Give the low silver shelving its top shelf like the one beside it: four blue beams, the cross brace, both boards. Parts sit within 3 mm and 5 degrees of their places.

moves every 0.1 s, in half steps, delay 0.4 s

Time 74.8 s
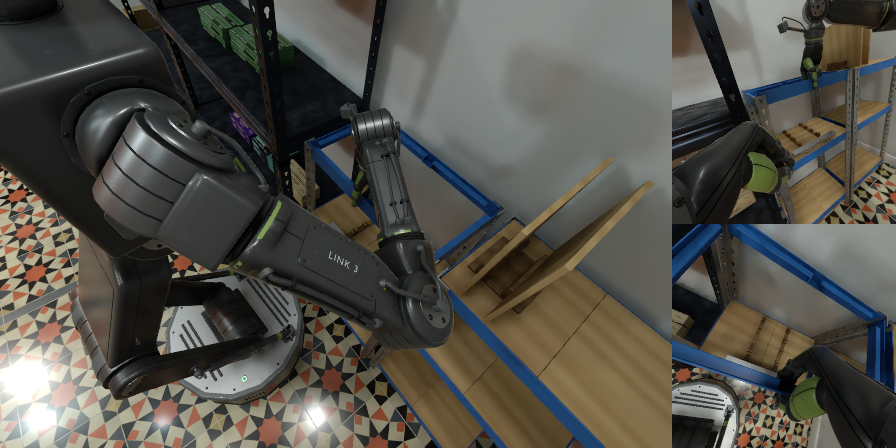C556 R519636359461591485583542537003t515538623i524556626m506556624r489543556l478542551e526596281 L443650377546581465413534464000t514458623i522449626m504451625r488449622l472447610e326603391

R498504499
R498502501
hold
hold
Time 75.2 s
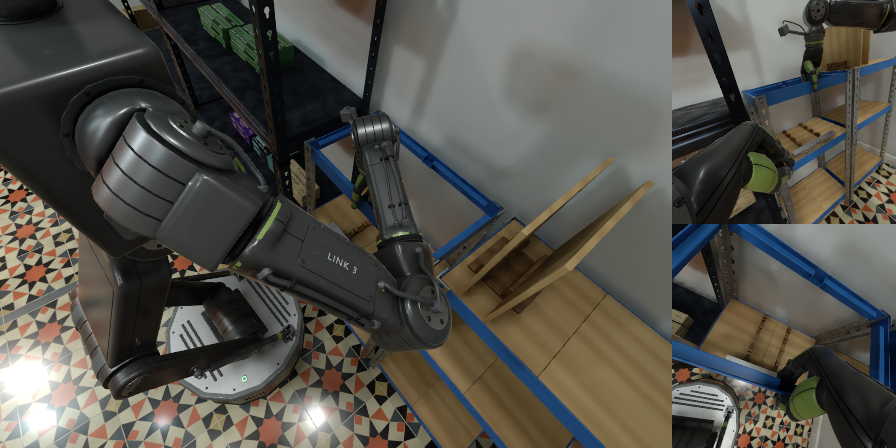C556 R519639359461591485583542537003t515538623i524556626m506555623r489543556l478542551e526596281 L443650377546581465413534464000t514458623i522449626m504451625r488449622l472447610e326603391

hold
R498500501t501503499i499497499m500498499
R498502501t500501500i500500501m500500501
R500502500t500498500i500502500m500502500
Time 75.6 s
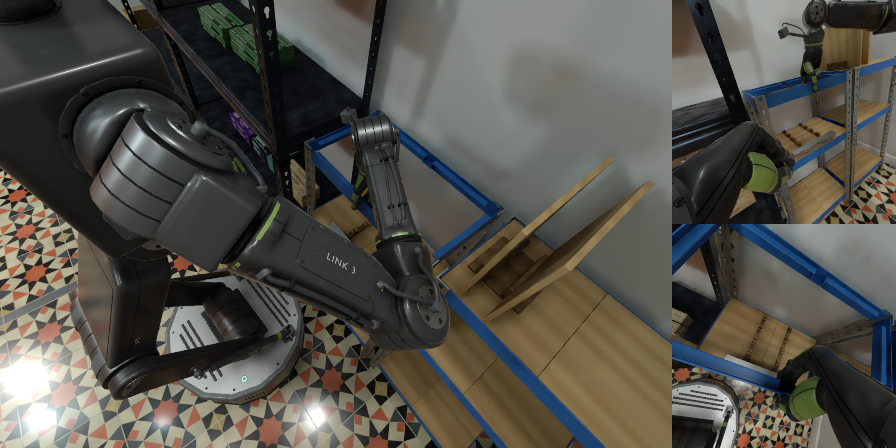C556 R519639359461591484583542537003t515537624i524555625m506555623r489543556l478542551e526597281 L443650377546581465413534464000t514458623i522449626m504451625r488449622l472447610e326603391

R502500501t500496500i500504499m500505500
R503498503t500489500i500515500m500512500r500499502l500499501
R504494505t500481500i500518500m500517501r501496504l501497503
R503486503t500487501i500513500m500513502r500499505l501498505
R502478501t500494500r500499503
R502466499r500501504l500500502
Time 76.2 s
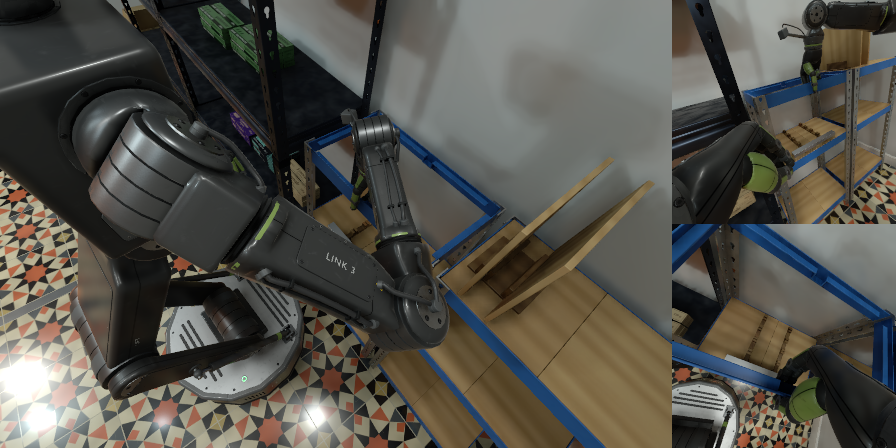C556 R519640359461591484583542537010t515533624i524559625m506558623r489543556l478542551e526597282 L443650377546581465413534464000t514458623i522449626m504451625r488449622l472447610e326603391

R502456499499498498500m500501500r500501504l500500502
R501456502504494491500r500501503
R501462504507492481500r500500502l501500502
R502466501510490476500
